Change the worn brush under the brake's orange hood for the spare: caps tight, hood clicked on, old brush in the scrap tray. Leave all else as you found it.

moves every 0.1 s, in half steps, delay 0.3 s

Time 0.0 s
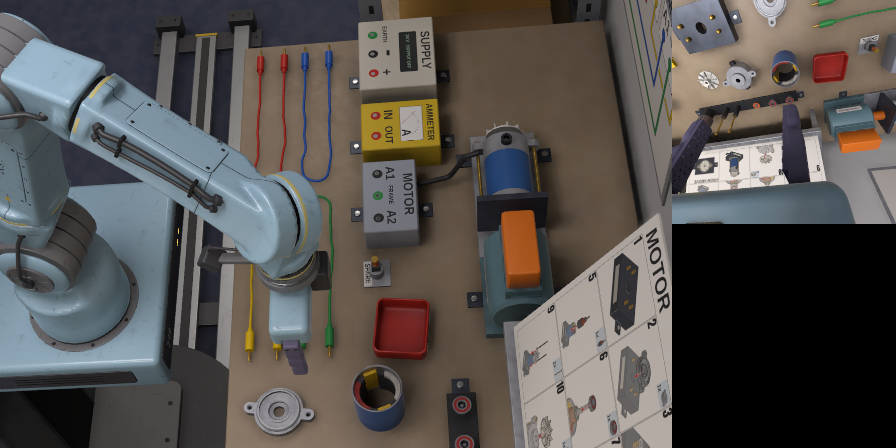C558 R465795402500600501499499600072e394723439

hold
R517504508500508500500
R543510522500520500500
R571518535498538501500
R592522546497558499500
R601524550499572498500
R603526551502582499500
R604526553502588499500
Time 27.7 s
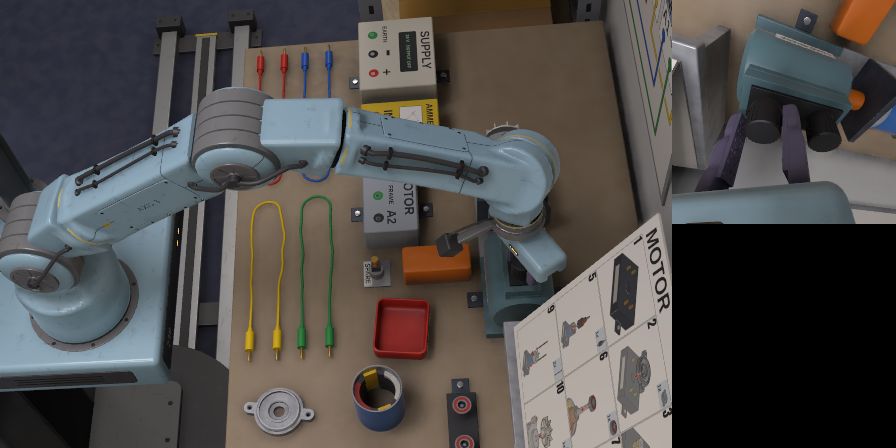C558 R530832436500600500457500590034e450759439

R514500496502610499500
R514500491502610499500
R510500489500612500500
R509500487500614500500
R507500486502612499500
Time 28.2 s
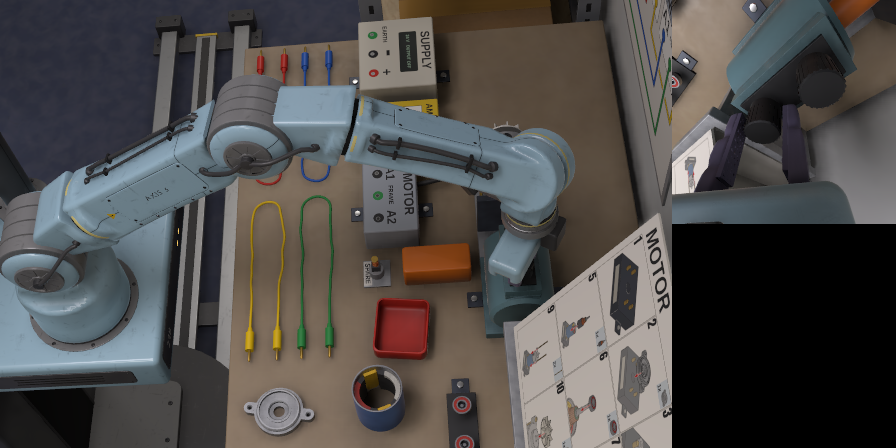C558 R534832436500600500557500582034e454763446

R503502483502610499500
R500500485499612498500
R496500486500610500500
R491500486502610499500
R490500487500610500500
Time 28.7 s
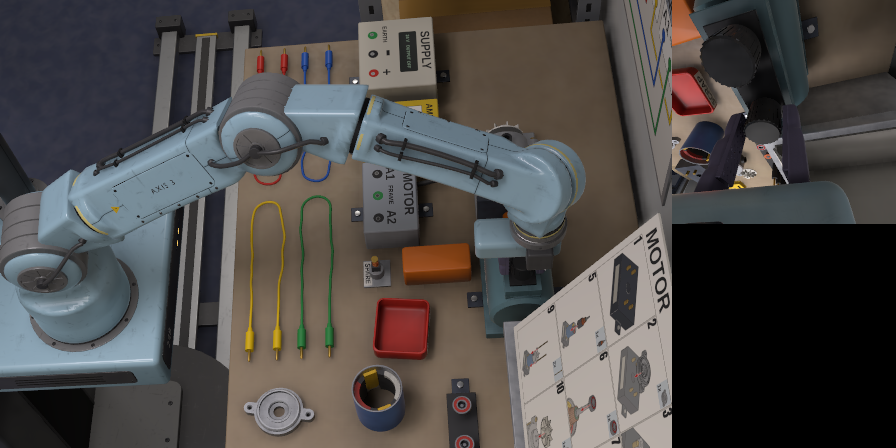C558 R536832432500600500599500489034e457768450

R487498491500608500500
R487500495499612498500
R488500499499588498500
R495500503500546500500
R496502502502516499481
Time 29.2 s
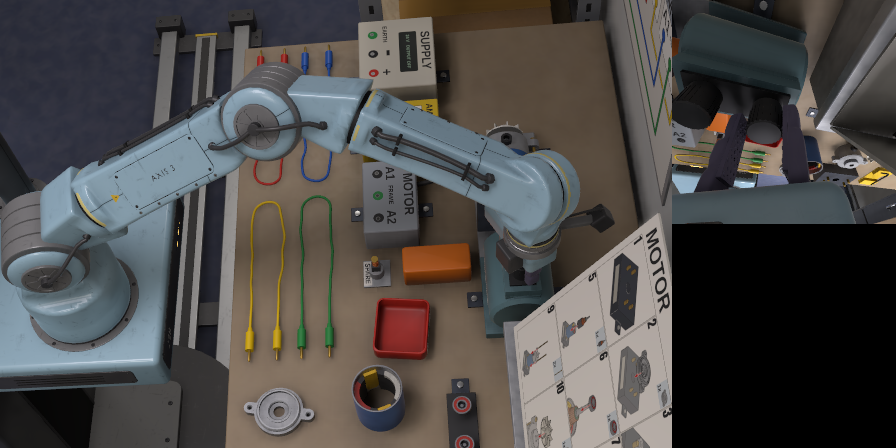C558 R533832429500600500539500408034e457769456

hold
R500500500500500500500
hold
hold
hold
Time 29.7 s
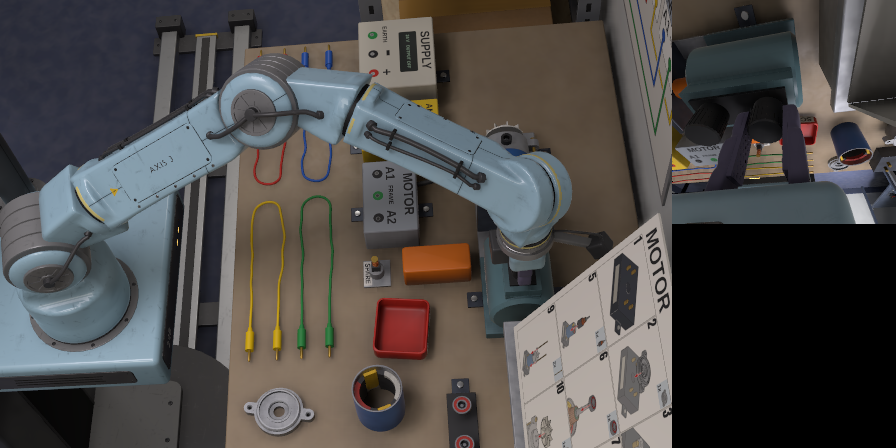C558 R532832429500600500507500400028e456769459

R504500503500474500500
R508500503498428501500
R511500506498398501500
R511500508498388501500
R509500509498388501500
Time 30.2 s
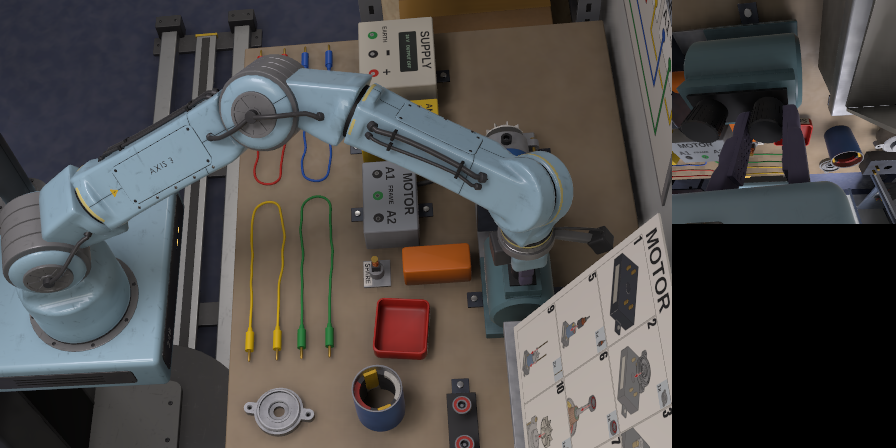C558 R532832429500600500522500403027e456769459

R508500512498388501500
R504500514498388501500
R502500514498388501500
R500500513498388501500
R495500513498388501500
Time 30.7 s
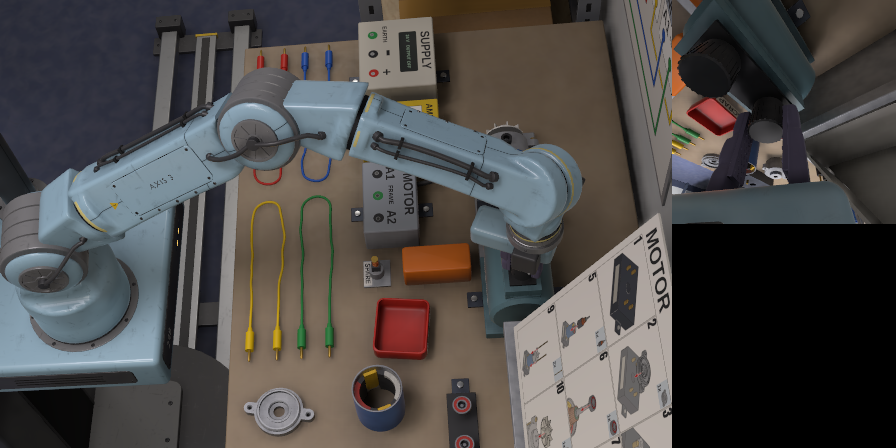C558 R535832431500600501596500471027e456767452

R494500511498388501500
R492500511498388501500
R488500508498388501500
R487500506498390501500
R487500501498390501500
